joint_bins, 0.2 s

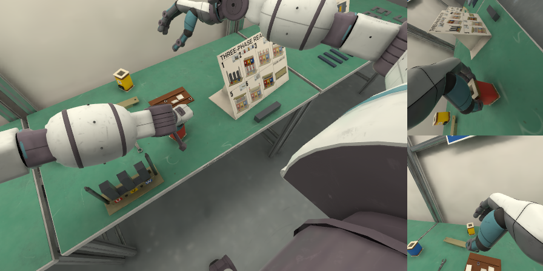R joints 59 71 -49 102 95 -27 27, 744 -334 1112, 20 68 -71, 97 -4 23, 71, tips 21 12 153, 30 103 155, 5 104 155. L joints 87 12 -108 101 25 -52 36, 587 -229 845, 40 13 -91, -31 95 0, 51, tips 22 -23 153, 30 -94 155, 6 -95 154. Torso joints 536. Base. Camera 129 -41 1500, 45 -32 -83, -58 -82 0

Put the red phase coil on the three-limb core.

128 128 128 128 128 128 128 151 128 128 128 128 128 128 128 128 128 137 130 129 135 138 129 123 78 128 128 128 128 128 128 128 128 128 128 128 128 128
